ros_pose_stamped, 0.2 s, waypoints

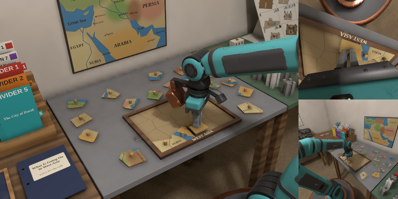R 289 198 41, 0 0 -100, -83 55 0, 10. Camera -534 419 702, 83 -6 -55, -11 -99 -6
pose: {position: {x: 0.2890, y: 0.1980, z: 0.0408}, orientation: {x: -0.473, y: 0.881, z: -0.002, w: 0.000}}
gripper: {position: 0.0104}

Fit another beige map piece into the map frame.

pose: {position: {x: 0.2893, y: 0.1975, z: 0.0340}, orientation: {x: -0.473, y: 0.881, z: -0.001, w: 0.001}}
gripper: {position: 0.0004}
